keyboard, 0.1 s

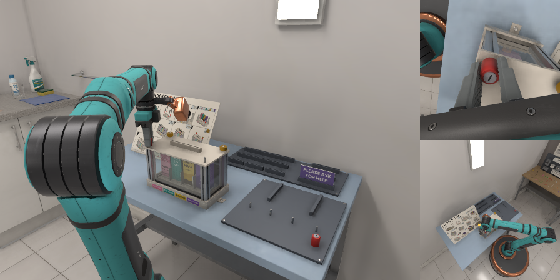R -221 378 940, 0 100 0, 8 0 100, 21. Base. Camera 1377, 0 37 93, 100 1 0

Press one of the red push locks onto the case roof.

> f2 x21
